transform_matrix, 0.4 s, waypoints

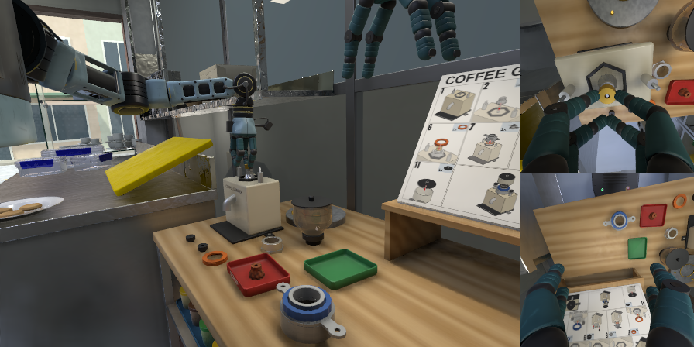R 564 -78 389, 0 0 -100, 0 100 0, 112, tips 19 -66 131, 19 66 131, -19 66 131, -19 -66 131. L 511 432 200, -9 0 -100, 0 -100 0, 17, tips 19 16 130, 19 -17 131, -19 -6 126, -19 6 126. Base. Camera 256 -387 324, 35 92 -18, 93 -36 -6
right matrix: -1.000 0.000 -0.002 0.564 0.000 1.000 -0.002 -0.078 0.002 -0.002 -1.000 0.389; gripper: 0.112; thumb: 0.019 -0.066 0.131; index: 0.019 0.066 0.131; middle: -0.019 0.066 0.131; ring: -0.019 -0.066 0.131
left matrix: 0.996 -0.002 -0.088 0.511 -0.002 -1.000 -0.002 0.432 -0.088 0.003 -0.996 0.200; gripper: 0.017; thumb: 0.019 0.016 0.130; index: 0.019 -0.017 0.131; middle: -0.019 -0.006 0.126; ring: -0.019 0.006 0.126
base: 0.000 0.000 0.000

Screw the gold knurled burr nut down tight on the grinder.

right matrix: -1.000 0.000 -0.002 0.565 0.000 1.000 -0.001 -0.078 0.002 -0.001 -1.000 0.389
left matrix: 0.547 -0.836 -0.047 0.519 -0.833 -0.549 0.072 0.449 -0.086 0.000 -0.996 0.200; gripper: 0.002; thumb: 0.019 0.000 0.124; index: 0.019 0.007 0.120; middle: -0.019 0.004 0.121; ring: -0.019 -0.005 0.121
